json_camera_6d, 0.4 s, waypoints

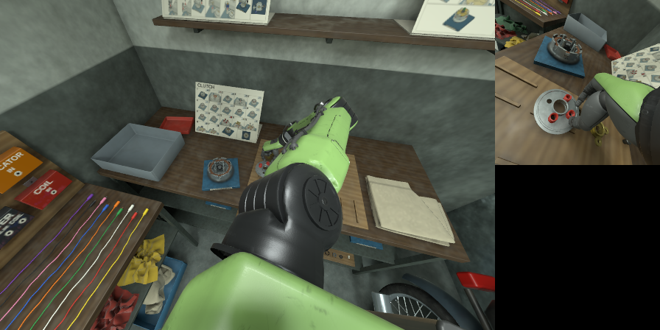R 112 -28 880, -1 68 74, -96 -21 18, 14, tips 15 26 124, 15 67 126, 6 44 74, -10 40 66. Base. Head -66 52. Camera 740, 0 -61 -79
{"arm": {"position": [0.112, -0.028, 0.880], "rotation": [-0.281, 0.706, -0.650, -0.960, -0.212, 0.184], "gripper": 0.014, "thumb": [0.015, 0.026, 0.124], "index": [0.015, 0.067, 0.126], "middle": [0.006, 0.044, 0.074], "ring": [-0.010, 0.040, 0.066]}, "base": [0.000, 0.000, 0.000], "head": [-1.153, 0.909]}

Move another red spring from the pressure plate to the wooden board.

{"arm": {"position": [0.113, -0.015, 0.894], "rotation": [-0.318, 0.742, -0.590, -0.948, -0.249, 0.197], "gripper": 0.014, "thumb": [0.015, 0.026, 0.124], "index": [0.015, 0.067, 0.126], "middle": [0.006, 0.043, 0.074], "ring": [-0.010, 0.040, 0.066]}, "base": [0.000, 0.000, 0.000], "head": [-1.152, 0.909]}
